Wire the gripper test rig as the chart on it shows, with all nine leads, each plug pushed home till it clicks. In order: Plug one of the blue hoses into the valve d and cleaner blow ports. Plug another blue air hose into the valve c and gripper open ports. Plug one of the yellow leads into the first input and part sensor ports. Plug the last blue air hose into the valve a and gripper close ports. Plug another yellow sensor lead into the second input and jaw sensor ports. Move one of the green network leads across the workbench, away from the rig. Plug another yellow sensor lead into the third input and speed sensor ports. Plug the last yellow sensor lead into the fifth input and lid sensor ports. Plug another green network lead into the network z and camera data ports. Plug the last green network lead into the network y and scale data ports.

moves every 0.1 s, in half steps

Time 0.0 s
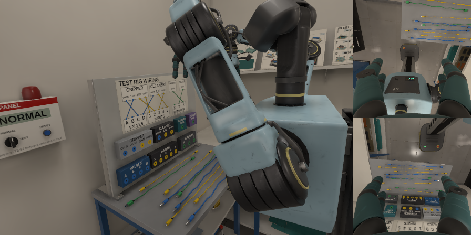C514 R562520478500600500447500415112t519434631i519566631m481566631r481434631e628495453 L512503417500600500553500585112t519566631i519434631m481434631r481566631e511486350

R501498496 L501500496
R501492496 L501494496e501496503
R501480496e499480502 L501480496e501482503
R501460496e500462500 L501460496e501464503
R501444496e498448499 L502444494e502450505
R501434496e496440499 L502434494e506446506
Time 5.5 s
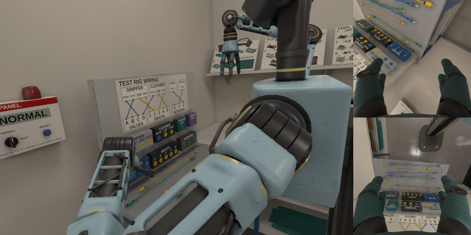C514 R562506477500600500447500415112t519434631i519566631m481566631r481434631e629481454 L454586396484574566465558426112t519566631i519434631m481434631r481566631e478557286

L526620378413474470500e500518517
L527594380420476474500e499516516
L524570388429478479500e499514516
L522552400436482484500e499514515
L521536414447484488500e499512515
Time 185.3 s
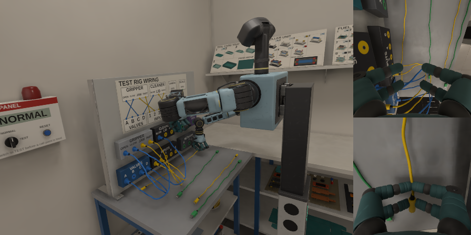C514 R532645579500600500434500575000t518494606i519505606m481511607r481489607e607570579 L499590524500600500580499440036t519527613i519475612m481474612r481525612e492539448

R555496568 L508616513497500497500t500536519i500463519m500463519r500538519
R559496574 L510636514497500497500t500528511i500472511m500472511r500528511
R562494577 L510644514497500497500i500483503m500482503r500518503
R563494575 L510646514499500497500t500507500i500491500m500491500r500509500
R563494575 L510640514499500497500e531556534
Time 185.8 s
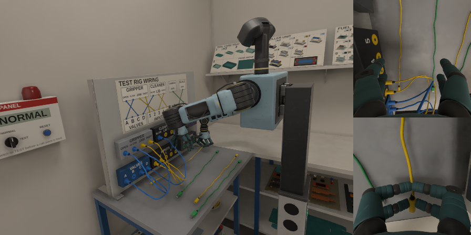C514 R543645593499600500434500575000t518494606i519505606m481511607r481489607e617567584 L500616528504600497580495440111t519564632i519437631m481436632r481564632e496550453

R561494574i500484485e540480520 L507620511e529546531
R561494574e536478519 L506592508501500498500e525534526
R560494576 L503556503
R561494574
R561494574
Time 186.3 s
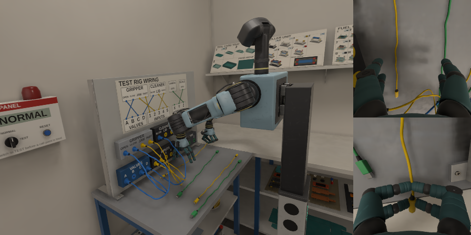C514 R554644607499600500434500575000t518494606i519505606m481511607r481489607e625563588 L501633529505600496580493440112t519566631i519434631m481434631r481566631e500557458

R563494575 L501502498
R561494574
R561494574
R561494574
R560494572
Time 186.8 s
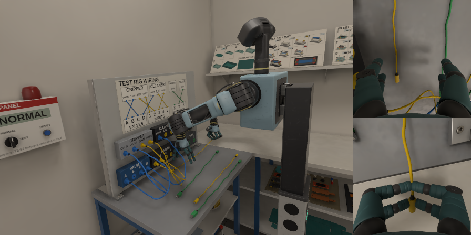C514 R567643624499600500434500575000t518494607i519505606m481511607r481489607e631561590 L501634530505600496580494440112t519566631i519434631m481434631r481566631e500557458

R554494563
R545494552
R529496533
hold
hold
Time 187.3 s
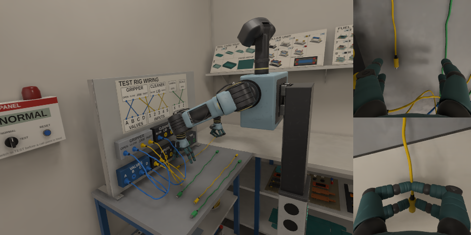C514 R575643635499600500434500575000t518494607i519505606m481511607r481489607e632559590 L501634530505600496580494440112t519566631i519434631m481434631r481566631e500557458

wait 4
R501496496
L499498496
hold
hold
hold
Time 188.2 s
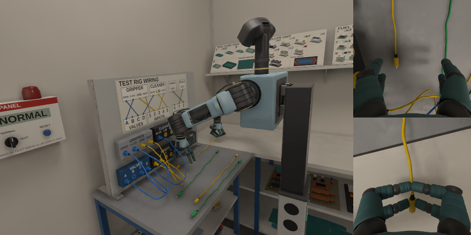C514 R575642635500600500434500575000t518494607i519505606m481511607r481489607e632559590 L501634529505600496580494440112t519566631i519434631m481434631r481566631e500557458

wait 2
L517508500498504495500
L530518504493508491500
L526538505
L513550506
L501554504
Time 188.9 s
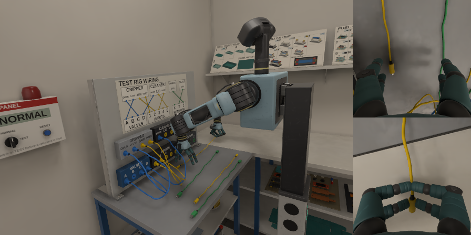C514 R575642635500600500434500575000t518494606i519505606m481511607r481489607e632559590 L504639530509599493578489438112t519566631i519434631m481434631r481566631e503559461

Rm500481484r500518484 L499546502
L507534492
L517522483
Rt500511491 L526512475
Rr500519484 L530504474
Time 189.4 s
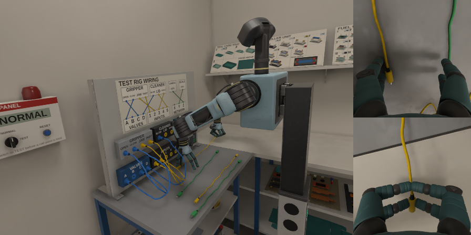C514 R575642635500600500434500575000t518495606i519505606m481511607r481489607e632559590 L506646529509599493578489438112t519566631i519434631m481434631r481566631e505563462

L524500481
hold
hold
hold
hold
